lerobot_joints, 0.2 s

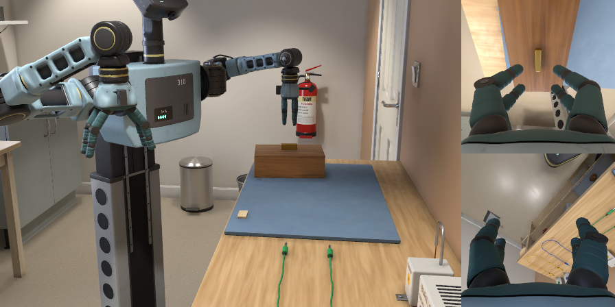R joints 137 85 -109 111 -76 115 139, 363 -405 1134, 0 0 -100, 36 93 0, 112, tips 19 -66 131, 19 66 131, -19 66 131, -19 -66 131. L joints 90 132 -78 127 -83 100 -60, 202 511 1030, 0 1 -100, 56 -83 -1, 44, tips 18 30 131, 19 -30 131, -19 -30 131, -19 31 131. Torso joints 701. Base. Camera 1220 -1093 1393, -61 75 -25, 78 63 -1
{"right_j1.pos": 137.4, "right_j2.pos": 85.4, "right_j3.pos": -108.6, "right_j4.pos": 110.7, "right_j5.pos": -75.7, "right_j6.pos": 115.4, "right_j7.pos": 139.1, "right_grip.pos": 100, "right_thumb_x.pos": 18.6, "right_thumb_y.pos": -65.9, "right_thumb_z.pos": 131.2, "right_index_x.pos": 18.6, "right_index_y.pos": 65.7, "right_index_z.pos": 131.2, "right_middle_x.pos": -18.6, "right_middle_y.pos": 65.7, "right_middle_z.pos": 131.2, "right_ring_x.pos": -18.6, "right_ring_y.pos": -65.7, "right_ring_z.pos": 131.2, "left_j1.pos": 90.3, "left_j2.pos": 132.3, "left_j3.pos": -77.8, "left_j4.pos": 127.3, "left_j5.pos": -83.1, "left_j6.pos": 100.1, "left_j7.pos": -60.1, "left_grip.pos": 40, "left_thumb_x.pos": 18.3, "left_thumb_y.pos": 30.1, "left_thumb_z.pos": 130.6, "left_index_x.pos": 18.6, "left_index_y.pos": -30.3, "left_index_z.pos": 131.0, "left_middle_x.pos": -18.6, "left_middle_y.pos": -30.1, "left_middle_z.pos": 131.1, "left_ring_x.pos": -18.6, "left_ring_y.pos": 30.7, "left_ring_z.pos": 130.9, "t1.pos": 700.6, "forward.pos": 0.0, "left.pos": 0.0, "turn_left.pos": 0.0}

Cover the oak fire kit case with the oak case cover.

{"done": true}
